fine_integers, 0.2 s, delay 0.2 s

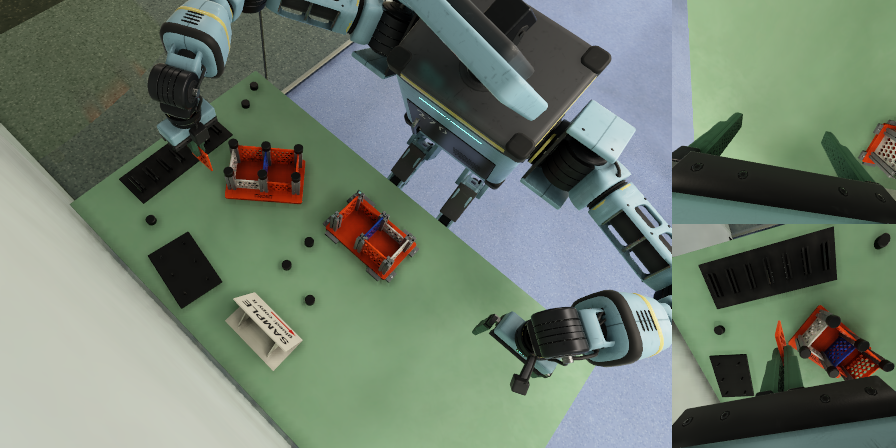R 559 -387 170, 0 -1 -100, -100 0 0, 3. L 439 385 152, 0 0 -100, 0 -100 0, 110. Base. Camera 799 163 1028, -34 -21 -91, -67 74 8
55904,-38720,16965,22126,-22165,85,296,43867,38504,15204,31401,18,9,11000,0,0,0

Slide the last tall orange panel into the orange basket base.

52230,-28900,17643,22128,-22165,-38,0,43872,38508,15186,31402,17,11,11000,2,-7,0
